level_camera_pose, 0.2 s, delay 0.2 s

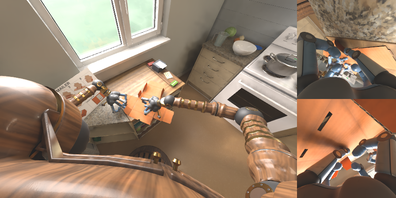R -25 803 445, -62 74 27, -68 -67 29, 11, tips 0 3 177, 34 0 132, 0 34 132, -34 0 133. L -210 782 419, 61 74 -27, -68 67 30, 16, tips 0 1 179, 34 0 132, 0 -35 132, -35 0 132. Base. Camera 817, 0 84 54, 100 0 0
R494701361438574527432433529011t500500500i500500500m500500500r500500500 L448696355561574473432567530016t500500500i500500500m500500500r500500500 B500500500

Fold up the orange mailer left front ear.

R494702361439575526432433530032t500479510 L448695355561574473432567530015t500499500
